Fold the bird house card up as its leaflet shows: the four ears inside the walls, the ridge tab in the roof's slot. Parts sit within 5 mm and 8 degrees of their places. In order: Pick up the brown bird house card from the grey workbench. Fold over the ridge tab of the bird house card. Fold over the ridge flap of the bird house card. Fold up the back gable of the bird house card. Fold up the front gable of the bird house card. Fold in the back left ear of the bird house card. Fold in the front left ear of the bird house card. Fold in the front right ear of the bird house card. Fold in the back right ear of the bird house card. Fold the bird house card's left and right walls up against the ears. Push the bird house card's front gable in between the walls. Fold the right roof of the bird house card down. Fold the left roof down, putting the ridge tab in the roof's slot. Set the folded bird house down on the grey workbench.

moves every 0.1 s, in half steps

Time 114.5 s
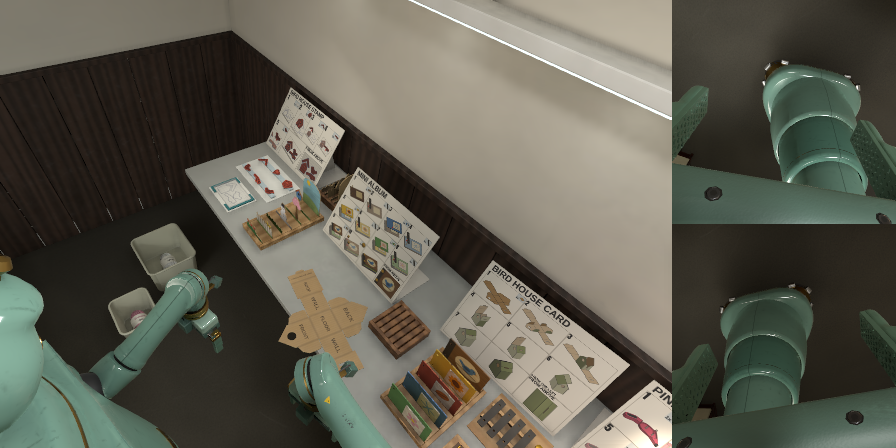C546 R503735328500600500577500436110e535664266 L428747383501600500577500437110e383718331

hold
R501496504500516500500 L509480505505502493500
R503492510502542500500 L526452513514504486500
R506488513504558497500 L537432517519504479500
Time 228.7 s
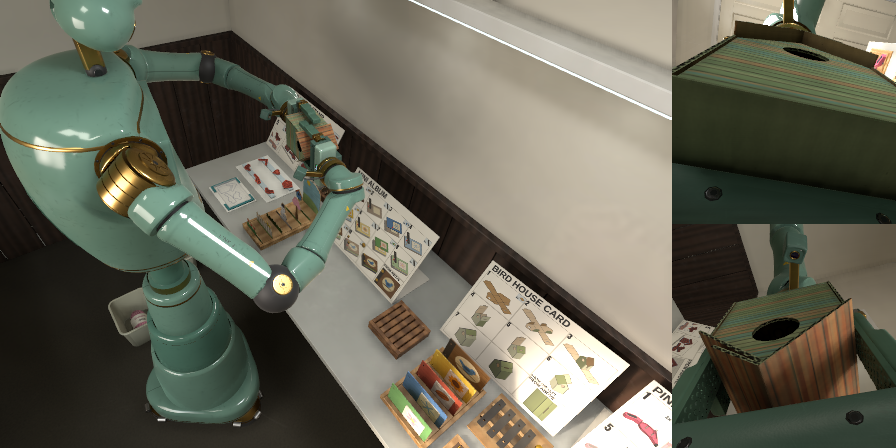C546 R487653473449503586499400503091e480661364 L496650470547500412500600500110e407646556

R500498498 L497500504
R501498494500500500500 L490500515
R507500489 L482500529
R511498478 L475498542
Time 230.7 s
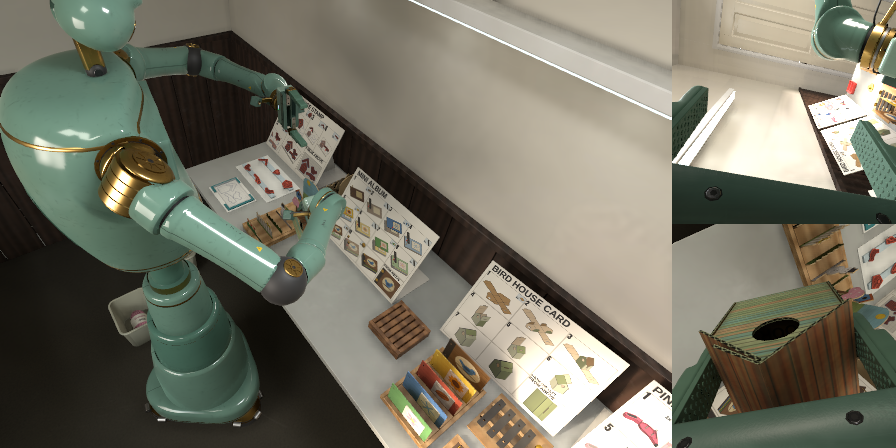C546 R491717457474584547463446576091e484656366 L487651486547500412500600500110e394645564

R498602484459502477500
R500600484459502477500
R500598484459502477500
R500596484459502477500
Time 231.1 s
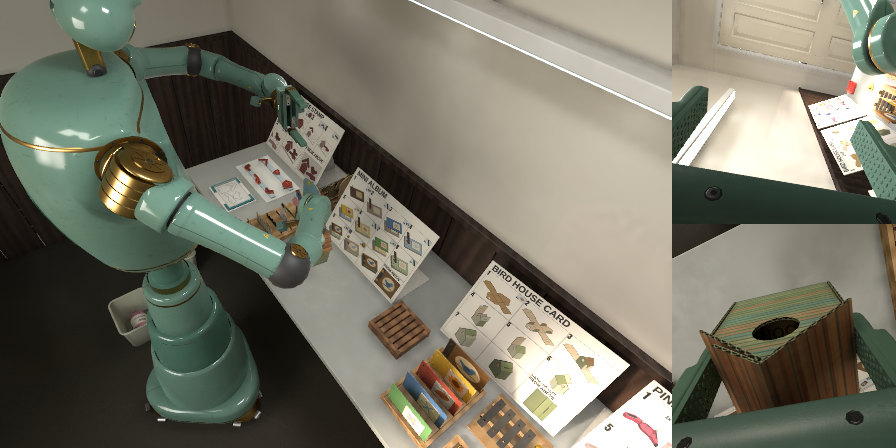C546 R491742454491598516458481589091e485661379 L487651486547500412500600500110e394645564

R498580488465502480500
R497544494480502488500
R497512496
hold
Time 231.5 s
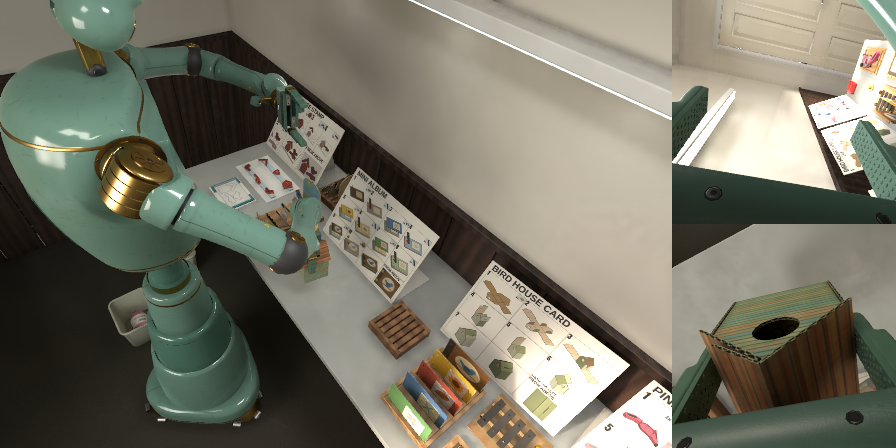C546 R491753452500600500458500591091e483664389 L487651486547500412500600500110e394645564

R500498498500500500500
R498502500 L500502498
R498512502e496518501 L500512500e500516498
R498528500e498534498 L498528500e500538498
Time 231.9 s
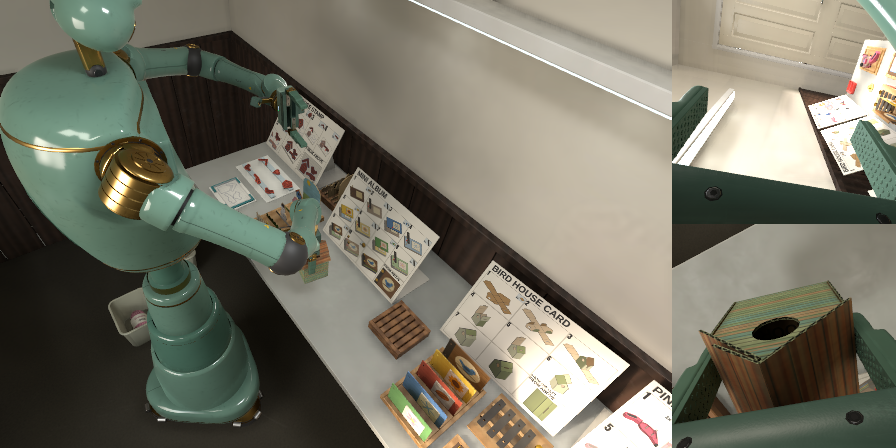C546 R491753452500600500458500591091e483666389 L487651486547500412500600500110e394646564

R498542498e500546500 L498544500e498556498
R500552500e498550502 L500552500e497564496
R500550500e498548502 L500550500e499560496
R500544500e500546500 L500546500e499556496
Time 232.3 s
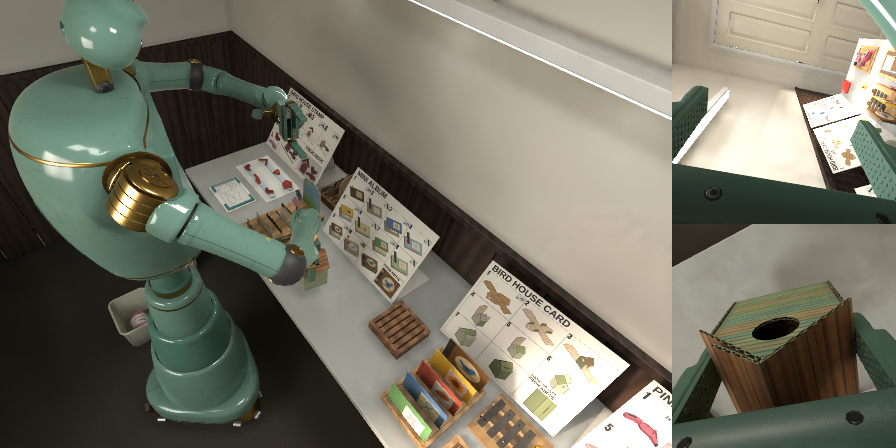C546 R490763452500600500458500591091e483676389 L487661486547500412500600500110e394659563

R500542500e502544500 L498542498e500552498
R500540500e502544500 L498540498500500502500e500550500
R500538500e504542499 L500538500e500550500
R498536498e504542497 L500536500e502550500
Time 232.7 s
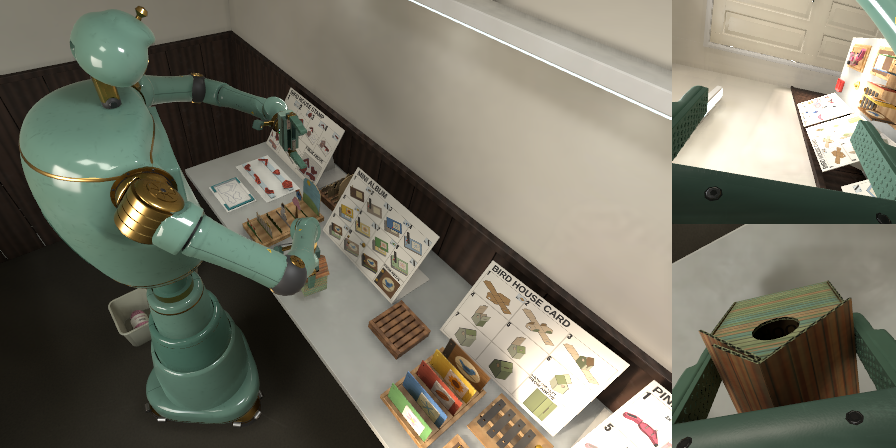C546 R491773452500600500458500591091e483685389 L487671486547500412500600500110e394670563

R500530498e505538495 L500530500e502546502
R500514500e506524497 Le500530500
R500502500 L498502498
hold
